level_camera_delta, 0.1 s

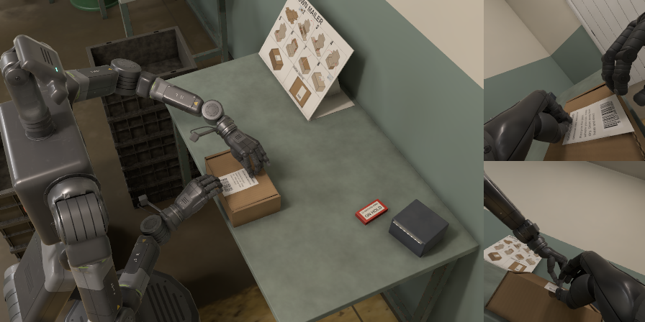R -129 1311 1041, 62 44 65, 43 -88 19, 16, tips 15 31 125, 21 62 125, 4 62 125, -12 63 122, -27 64 109. L -8 1324 1094, 34 87 -37, -58 50 64, 0, tips 14 -46 121, 22 -50 125, 4 -50 125, -12 -51 122, -28 -90 109. Base. Camera 1415, -2 76 65, 100 3 0

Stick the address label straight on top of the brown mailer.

R500500500500500500499t500500500i500499500m500500500l500500500 L499502502501500497500t500504501i501499500m499500500r500500500l500500500 B500500500
